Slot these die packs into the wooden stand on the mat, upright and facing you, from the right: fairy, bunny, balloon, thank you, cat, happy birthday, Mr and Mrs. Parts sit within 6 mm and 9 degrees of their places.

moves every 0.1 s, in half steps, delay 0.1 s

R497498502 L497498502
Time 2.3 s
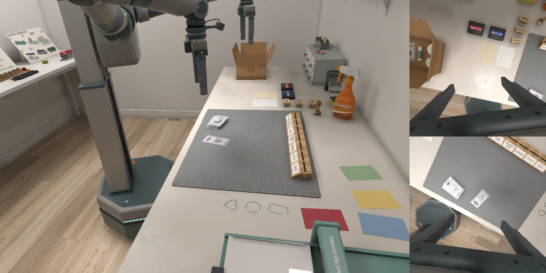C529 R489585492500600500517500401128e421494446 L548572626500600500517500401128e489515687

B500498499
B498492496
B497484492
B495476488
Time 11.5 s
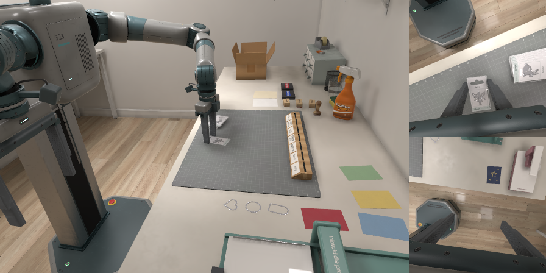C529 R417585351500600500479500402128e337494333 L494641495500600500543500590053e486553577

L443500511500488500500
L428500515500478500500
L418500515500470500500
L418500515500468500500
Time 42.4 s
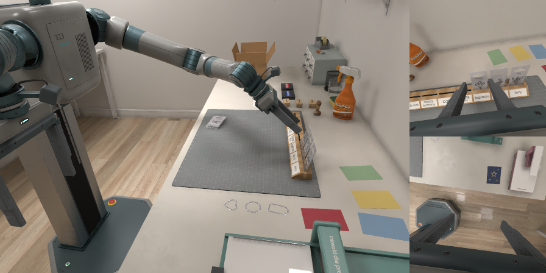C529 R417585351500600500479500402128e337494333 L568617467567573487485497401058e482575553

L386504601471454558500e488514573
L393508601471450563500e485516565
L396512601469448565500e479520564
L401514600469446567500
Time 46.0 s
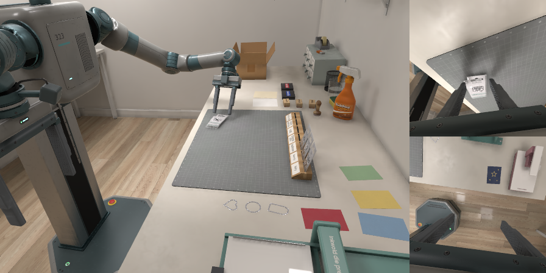C529 R417585351500600500479500402128e337494333 L509636543477583448592500460064e447590613

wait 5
L499500506497504502500
L502502509492508503500
L502510509
L502518506
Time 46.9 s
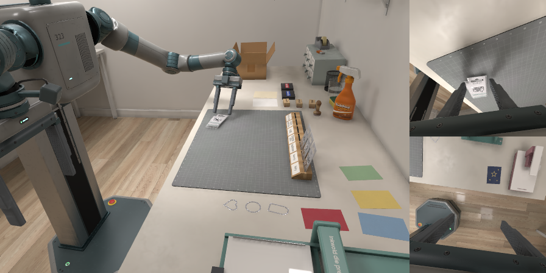C529 R417585351500600500479500402128e337494333 L509636544475581447590500457064e448590612

L500516503
L498510501
hold
L498500501500502500496
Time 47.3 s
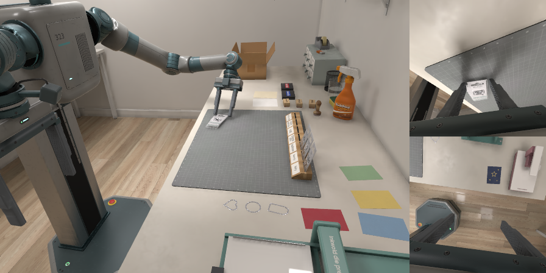C529 R417585351500600500479500402128e337494333 L509639544474580447590500456064e448590612

L498498501
L498498501500500500500
hold
L498498501500500500489
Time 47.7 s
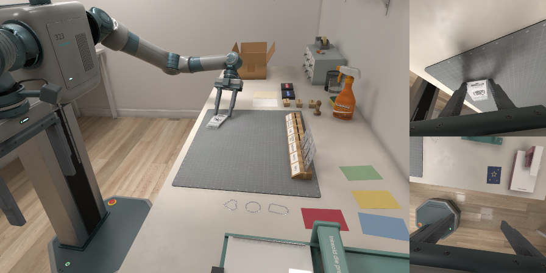C529 R417585351500600500479500402128e337494333 L509639544474580447590500456060e448590612

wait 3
L498498501500500500494
hold
hold
L507478492502502496500
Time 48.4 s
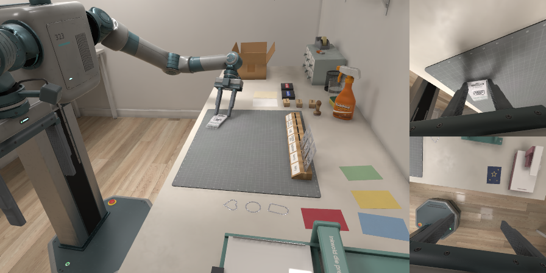C529 R417585351500600500479500402128e337494333 L509639544474580447590500456053e448590611

L519458482504506492500
L544434458510514480500
L566424438515524468500
L584424419520532454500
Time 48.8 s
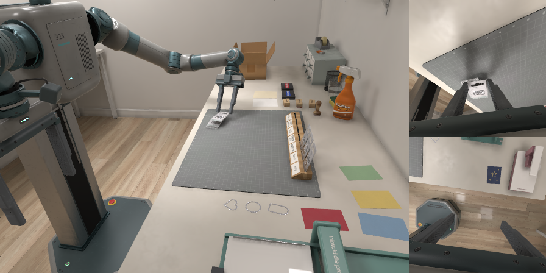C529 R417585351500600500479500402128e337494333 L514631540477584451587495451053e455587607

L591430412522538447500
L594438409526542442500
L594444406526544439500
L594450406528546435500
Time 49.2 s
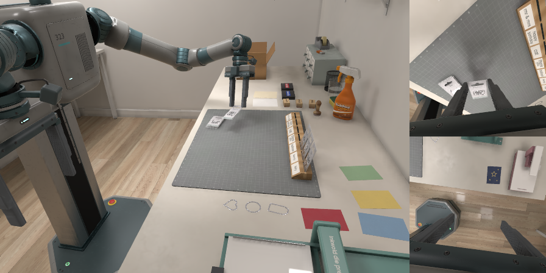C529 R417585351500600500479500402128e337494333 L528621527492593465572481433053e466582597

L592456406528546435500
L590460404530548434500
L590464404528548432500
L594470402528548432500
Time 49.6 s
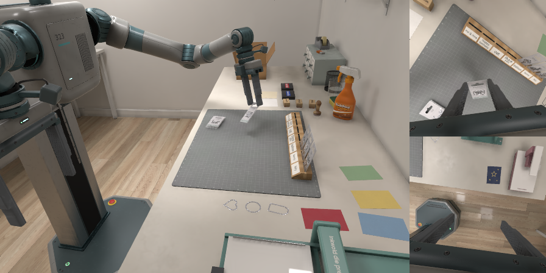C529 R417585351500600500479500402128e337494333 L547612508525595481536473411053e477575580

L596476402528548432500
L601484401530548434500e521490436
L606492405526546436500e516496437
L605504416521536448500e514496433
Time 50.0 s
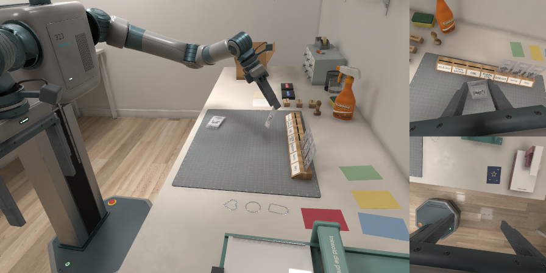C529 R417585351500600500479500402128e337494333 L564609490556582485499483401053e482573568

L598512434515526463500
L578516457507514479500
L553516477
L528510494499502496500
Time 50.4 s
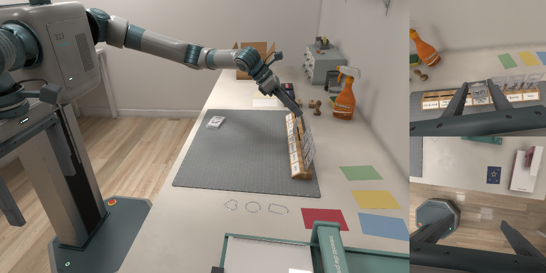C529 R417585351500600500479500402128e337494333 L579610479569571483482494402053e483572559

hold
L501502504
hold
hold
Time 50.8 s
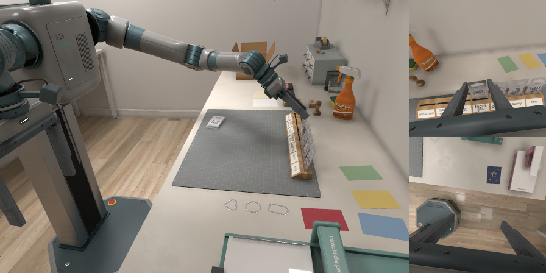C529 R417585351500600500479500402128e337494333 L583611478570569482481494402053e483572557

hold
hold
hold
L498498504
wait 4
L497502502
L497508502
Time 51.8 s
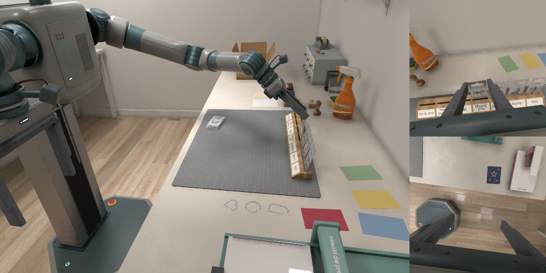C529 R417585351500600500479500402128e337494333 L583612478570569482481494402053e483572557

L495510504
L496512505
L495510504500502500500
L496512501503502500500
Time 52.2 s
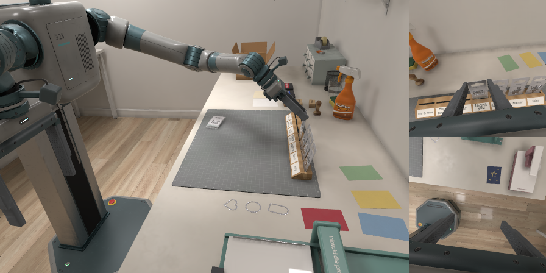C529 R417585351500600500479500402128e337494333 L583614478570569482481494402053e483573557

L496510498504502499500
L495510496507500499500
L495510496507500499500
L496510498506500498500
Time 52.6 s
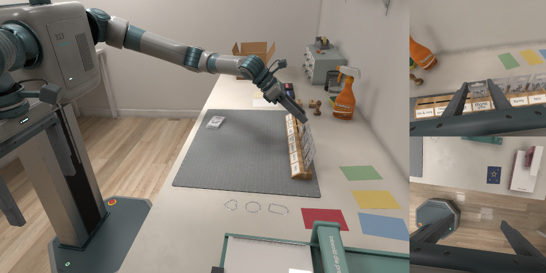C529 R417585351500600500479500402128e337494333 L582616478570570483480496402053e483574556

L496508501
L496506501502502499500
hold
hold
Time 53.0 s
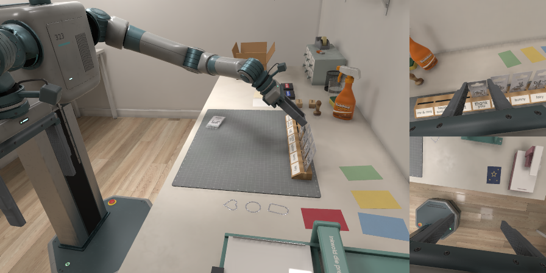C529 R417585351500600500479500402128e337494333 L582618477570569485480499402053e482574555

hold
L498496501500500500510
L500496503500500500506
hold
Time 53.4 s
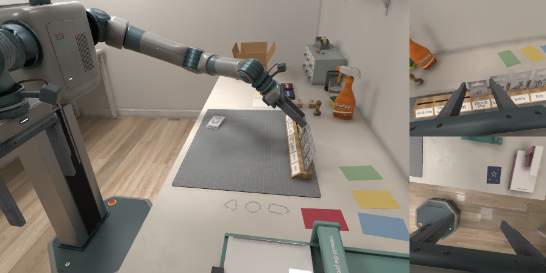C529 R417585351500600500479500402128e337494333 L582618477570570485479499402063e482574555

hold
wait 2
L467494513498498501500
L434490529496494505500
L396492553489480521500e488514565
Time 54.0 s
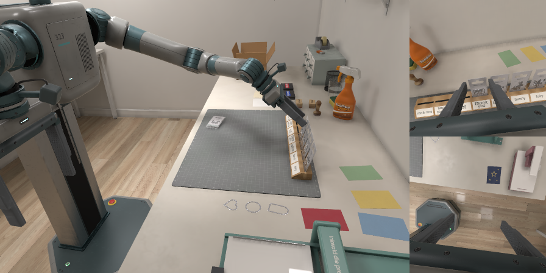C529 R417585351500600500479500402128e337494333 L581617477570570485480499402059e482575556

L376496571479464542469e486510567
L368502585471452558500
L371508588466446567500
L379514589464444571500
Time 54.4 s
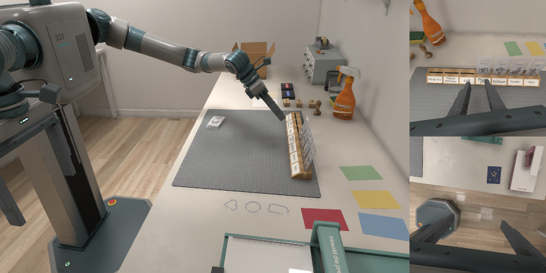C529 R417585351500600500479500402128e337494333 L561617488558581488498487401028e479577568

L385516587465442573500
L389518586465442573500e472520555
L392518586465440573500
L392522589464440574500
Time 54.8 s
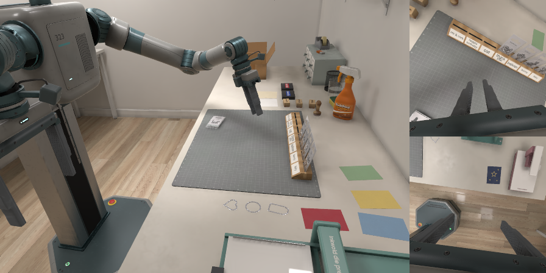C529 R417585351500600500479500402128e337494333 L541620503525595483540474412028e474582578

L390524590464442574500
L390530593464444571500
L390534596468448566500
L394542592473456554500
